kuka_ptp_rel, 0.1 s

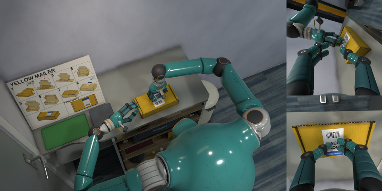R joints 86 28 -65 92 82 -93 -11, 428 25 933, -2 5 -100, -1 100 5, 13, tips 0 -16 146, 12 15 147, -12 15 147. L joints 10 66 -13 119 136 -43 -64, 379 165 999, 25 -95 -18, -23 12 -97, 26, tips 0 22 146, 12 -21 146, -12 -21 147. Torso joints 481. Base. Camera -247 338 2332, 45 -16 -88, -39 -92 -4

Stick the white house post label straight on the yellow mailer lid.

R: PTP_REL {A1 -0.30, A2 0.07, A3 -0.12, A4 1.13, A5 -0.21, A6 0.00, A7 0.96}
R: GRIP(13.1)
L: PTP_REL {A1 -0.22, A2 0.01, A3 0.23, A4 -0.11, A5 0.15, A6 -0.23, A7 -0.19}
